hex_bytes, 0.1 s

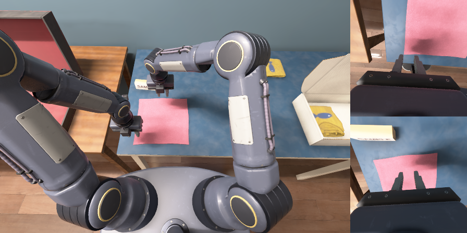R -57 628 483, 3 99 12, 100 -3 -1, 29. L -180 654 286, 3 100 0, 100 -3 0, 29. Base. Head 0 60. Camera 737, 0 87 49, 100 0 0

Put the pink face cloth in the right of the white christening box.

82D73B841800800800BC77FA7F3851800800800BC7800800800800800
